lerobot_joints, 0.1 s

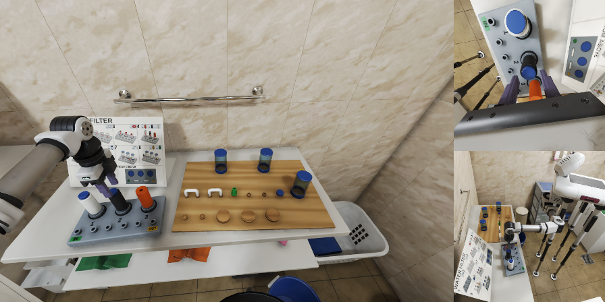R joints -111 99 86 87 81 95 84, 465 513 973, -1 -1 -100, 88 48 -1, 44. Torso joints 623. Base. Head 20 39. Camera 250 30 1426, 73 27 -63, 34 -94 0
{"j1.pos": -110.5, "j2.pos": 99.0, "j3.pos": 85.8, "j4.pos": 87.3, "j5.pos": 81.0, "j6.pos": 95.0, "j7.pos": 83.8, "grip.pos": 40, "t1.pos": 623.3, "forward.pos": 0.0, "left.pos": 0.0, "turn_left.pos": 0.0, "pan.pos": 20.1, "tilt.pos": 39.1}

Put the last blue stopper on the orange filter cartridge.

{"j1.pos": -110.4, "j2.pos": 100.0, "j3.pos": 84.5, "j4.pos": 90.7, "j5.pos": 79.7, "j6.pos": 95.7, "j7.pos": 81.3, "grip.pos": 40, "t1.pos": 623.3, "forward.pos": -0.2, "left.pos": 0.1, "turn_left.pos": 0.0, "pan.pos": 20.1, "tilt.pos": 39.1}
